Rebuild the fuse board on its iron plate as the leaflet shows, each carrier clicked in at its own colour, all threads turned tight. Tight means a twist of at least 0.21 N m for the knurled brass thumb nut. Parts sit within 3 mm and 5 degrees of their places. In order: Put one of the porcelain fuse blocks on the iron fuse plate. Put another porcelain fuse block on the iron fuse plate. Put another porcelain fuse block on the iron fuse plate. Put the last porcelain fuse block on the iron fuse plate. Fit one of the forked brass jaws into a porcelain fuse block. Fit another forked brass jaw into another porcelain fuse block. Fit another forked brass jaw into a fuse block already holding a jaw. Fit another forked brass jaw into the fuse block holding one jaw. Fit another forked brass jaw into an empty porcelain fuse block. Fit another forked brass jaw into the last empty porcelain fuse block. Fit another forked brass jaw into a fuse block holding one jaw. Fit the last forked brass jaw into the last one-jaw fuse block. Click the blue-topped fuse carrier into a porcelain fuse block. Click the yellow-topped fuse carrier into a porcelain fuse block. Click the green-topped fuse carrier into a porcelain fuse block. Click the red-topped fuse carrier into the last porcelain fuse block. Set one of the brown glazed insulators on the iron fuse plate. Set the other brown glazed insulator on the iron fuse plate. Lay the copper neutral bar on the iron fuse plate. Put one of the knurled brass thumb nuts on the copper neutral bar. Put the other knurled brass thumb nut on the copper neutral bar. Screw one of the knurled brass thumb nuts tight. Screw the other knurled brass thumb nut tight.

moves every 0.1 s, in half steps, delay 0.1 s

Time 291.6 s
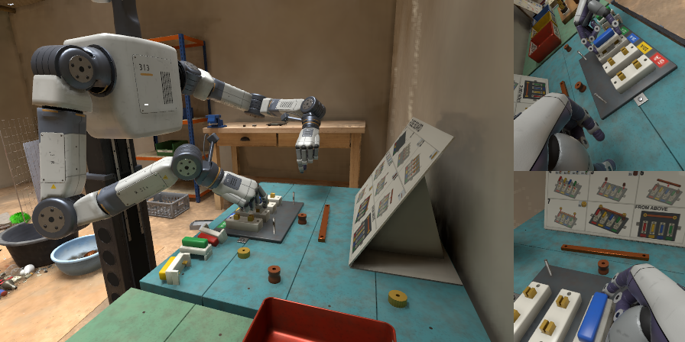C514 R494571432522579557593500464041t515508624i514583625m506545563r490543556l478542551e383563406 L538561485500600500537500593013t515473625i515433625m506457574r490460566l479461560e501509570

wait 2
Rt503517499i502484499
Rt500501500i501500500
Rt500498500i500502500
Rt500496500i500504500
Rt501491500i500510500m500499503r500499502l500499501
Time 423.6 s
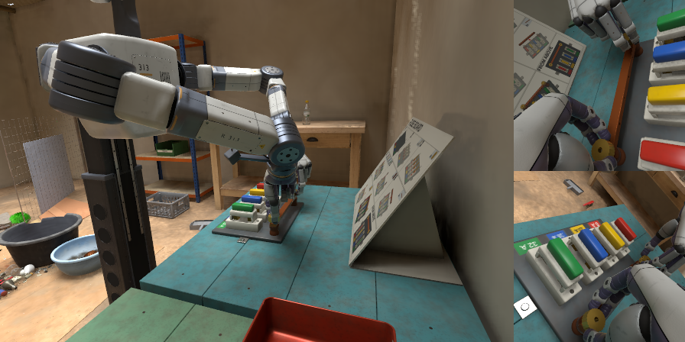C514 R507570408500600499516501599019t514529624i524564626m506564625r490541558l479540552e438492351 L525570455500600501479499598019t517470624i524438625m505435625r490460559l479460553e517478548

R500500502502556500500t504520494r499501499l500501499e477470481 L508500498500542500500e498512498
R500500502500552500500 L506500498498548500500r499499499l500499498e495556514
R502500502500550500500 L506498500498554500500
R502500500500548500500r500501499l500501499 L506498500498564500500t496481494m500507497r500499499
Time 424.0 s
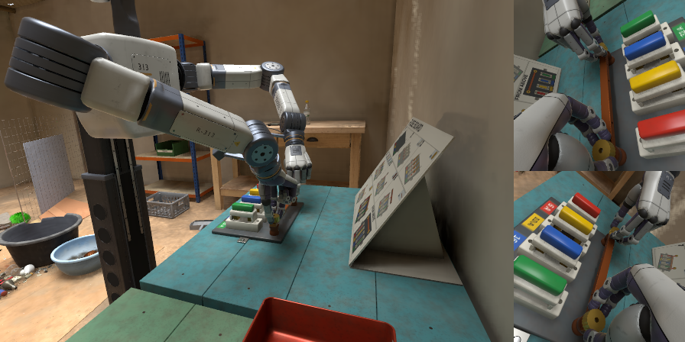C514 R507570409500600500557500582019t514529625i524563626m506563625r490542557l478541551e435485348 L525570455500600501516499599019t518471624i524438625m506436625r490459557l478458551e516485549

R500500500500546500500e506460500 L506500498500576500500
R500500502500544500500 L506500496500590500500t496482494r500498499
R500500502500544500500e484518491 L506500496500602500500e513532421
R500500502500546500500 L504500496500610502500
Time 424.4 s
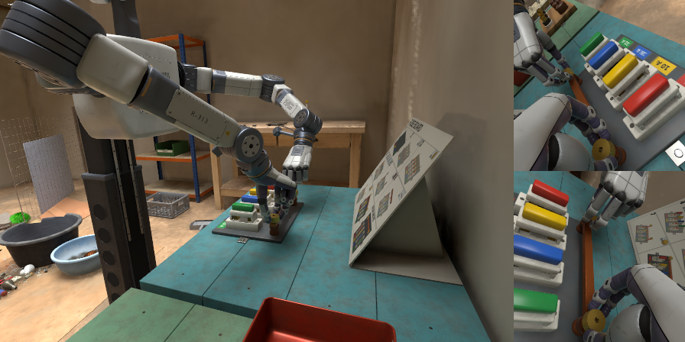C514 R507570409500600500577500563019t513529625i524563626m506563625r490542556l478542551e435480347 L525570456501600501563499578019t518470624i524438625m506435625r490457556l478458551e518494541

R500500500500550500500 L504500494500616502500e510512390
R500500500498554500500 L502500494500618502500t495483495m500509497
R502500500498560500500 L500500494500618500500e500496388
R502500500498570500500 L500500492500618500500e494482394
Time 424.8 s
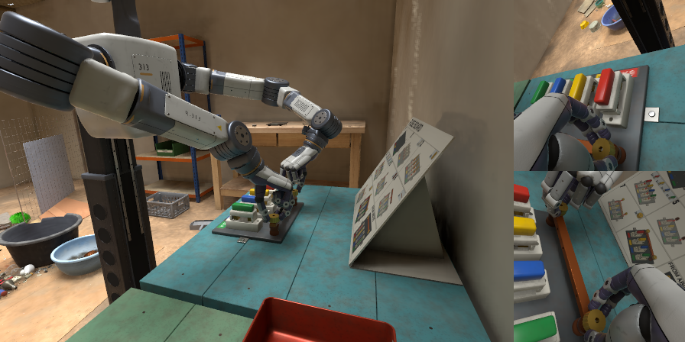C514 R507570409499600500595500532019t513529624i524563626m506564625r490542556l478542551e430491346 L526570456500600500600500508019t517470624i524437625m506435625r490457556l478458551e519495520

R502500500500582500500 L498500492500620500500e492478400
R502500500498594500500 L498500492502614500500e489480420
R500500500498606500500t506520494r500501500 L496500494502604500500e490484444
R500500500498608500500 L496500494502576502500
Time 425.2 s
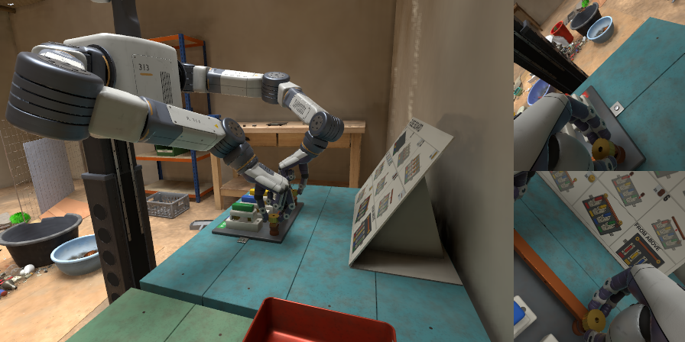C514 R507570409499600501596501473019t513529625i524563626m506564625r490542556l478542551e436501352 L526570456501600500575499434019t517470624i524437625m506435625r490457556l478458551e517491504

R500500500498602500500e564536562 L494500496500538502500
R500500500498574502500 L494500496
R500498500496536502500
hold
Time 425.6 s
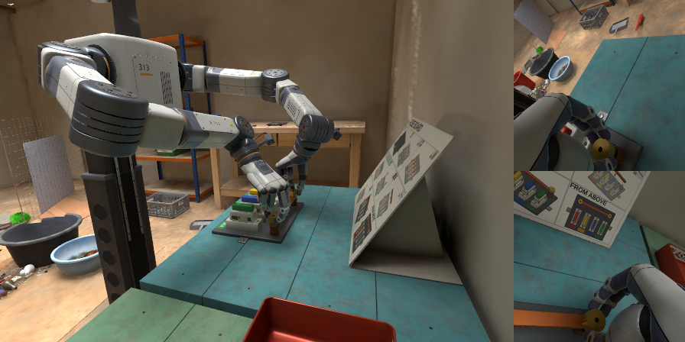C514 R507570409500600501563501422019t514529625i524563626m506564625r490543556l478542551e445507360 L527570455500600500556500417019t516470624i524438625m506434625r490457556l478458551e517490503

R500500500498502500500
Lt495484494m500510496
hold
Rt503514496i499492498m500494498 Lt497488496i499505498m500507497
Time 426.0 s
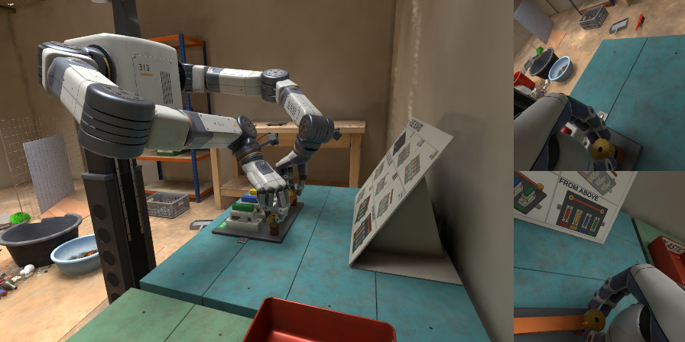C514 R507570409500600500562500422019t514529625i524563626m506564625r490543556l478542551e445507360 L527570455500600500556500417019t515470624i524438625m506434625r490457556l478458551e517490503

Rt501504499i500498499m500498499 Lt500496499i500501499m500502499
R500498500500490502500t500499500i500501500m500501500 L494500496500490500500t501501500i500498500m500499500
R500500500500460502500t500497500i500503500m500503500e483476475 L494500496500458500500t501503500i500496500m500497500e500506510
R500500500500426500500t500495500i499505500m500505500 L496500496500424502500t500504500i500496500m500496500
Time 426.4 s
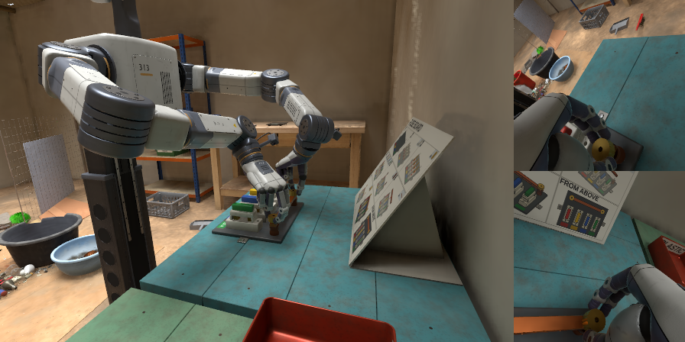C514 R507570409500600500566501425023t514527625i524565626m506565625r490543556l478542551e444505359 L526570455501600500561500421022t516472624i524436625m506433625r490457556l478458551e517491503

R500500498500404500500 L498500498500400502500e508514546
R498500498500396500500i500503500m500501500r500499501l500499501e442454446 L498500500500390500500m499500500
R500500498500400500500t501500500r500500503l501497503 L500500502500384500500
R500500498500408500500t501501500r500498506l500499504 L500500502498382500500t499501500m500501500r500502504l500501504
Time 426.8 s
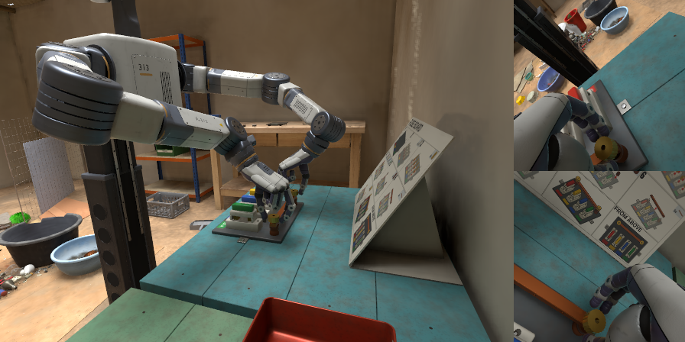C514 R507570409499600500598501482031t514523625i523570626m506569625r490543557l478542551e434496349 L526570455501600501598499479028t516475624i524432625m506430625r490457556l478458551e519493516

R500500498502418500500i500499500r500499503l501498504e481450479 L502500502498382500500i499499500l500501503e500502612
R500500500502426500500r500497504l501499505 L500498502498382500500t499500500r500502507l501502505
R500500498502432500500r500498504 L500498502498386500500r500500504l500500503e490482608
R500500498502438500500 L498498500498392500500r500500504l500500503
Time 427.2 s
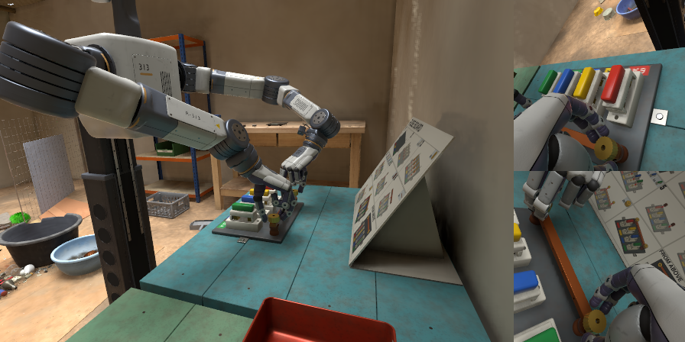C514 R507570409499600500592501538029t515524625i524569626m506568625r490540562l479539557e433485346 L526570455501600501581499558029t515475624i524432625m506431625r490459562l479460555e518493538

R502498496500448500500l500500502 L498498500498414500500l500500503
R504498496500454498500r500501501e516476509 L498498500496434500500r500500502l500500502e494476540
R502500498500454498500m501501500r500501501e496528498 L500500500498444500500r500500502
R500502500500448500500e480570491 L500500500500448500500l501501501
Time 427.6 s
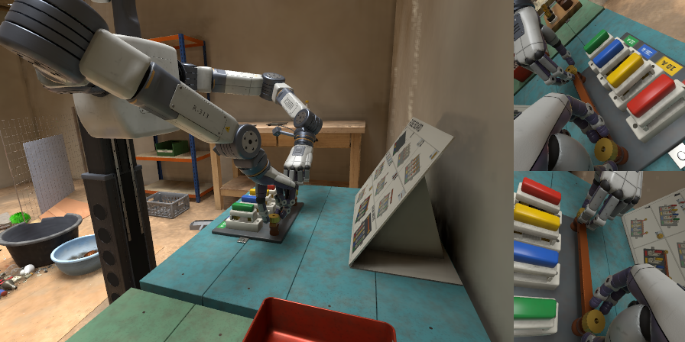C514 R508570409500600500569500572029t515524625i524569626m506568625r490540565l479539559e436480348 L526570455500600501531499595029t515475624i523432625m506431625r490459565l478460558e517487548

R498502498500440502500r500500501 L498500498500450500500r500501501l501501501
R498500498500428500500 L498500500500452500500
R500500502502416500500 L498500500500454500500e502468500
R500500502502404500500 L498500500500456500500
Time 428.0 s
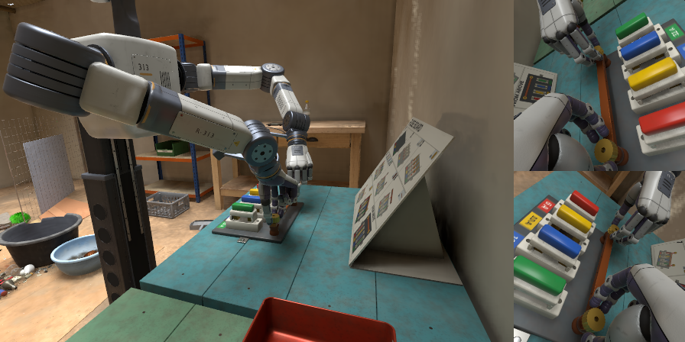C514 R507570408500600500527500596030t515524625i524569626m507569625r490540566l479539560e437493350 L526570455500600501497499600029t515475624i523432625m506431625r490460566l479461559e517479548

R502500502500394500500e568522555 L498500500500454500500e491534526
R502500500500386500500 L502500500500452500500
R502500502498382500500e581502579 L504500502500448500500
R500500502498380500500 L502498500500444500500
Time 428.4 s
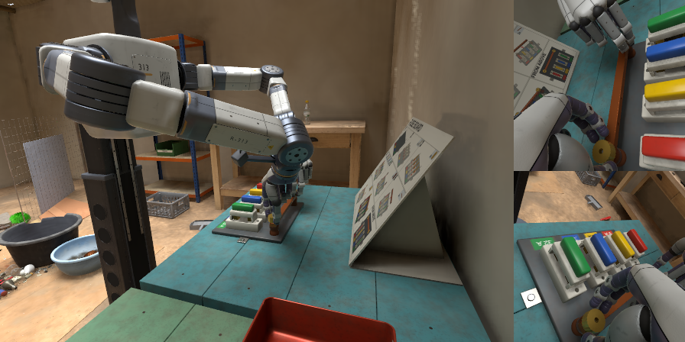C514 R507570409500600501461499592030t515524625i524569626m507569625r490540566l479539560e451497363 L525570455499600501469499595029t515475624i523432625m506431625r490460566l479461559e515487552

R500500500498382500500e573484585 L500500500498436498500
R500502498498382500500 L500500500500424498500
R502500498496384498500t500501500e551476570 L500500498500412498500e503550468
R502500498496392500500 L500500498500400500500
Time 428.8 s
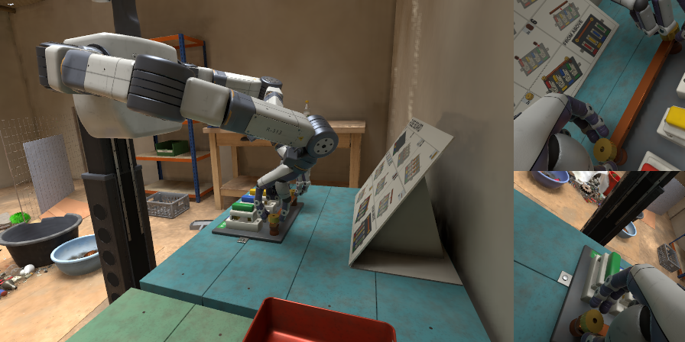C514 R507570409500600502403500524030t515524625i524569626m507569625r490540566l479539560e463494378 L526570455500600501423499563029t515475624i523432625m506431625r490460566l479461559e514497550

R502498496496404500500 L500500498500392500500e509546422
R502500496498440500500 L500500498502394500500
L500500498502406500500e507526412
L498502498502442500500
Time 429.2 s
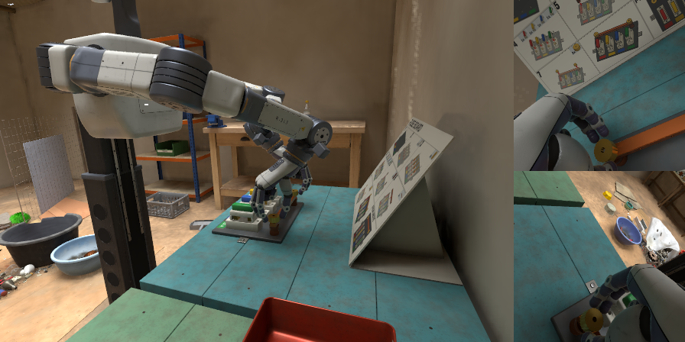C514 R507570409500600501402500479029t515525625i524569626m507569625r490540566l479539560e467492383 L526570455499600499400499504029t515475624i523432625m506431625r490460566l479461559e516505535

L500500498502476500500
L498502502
hold
hold
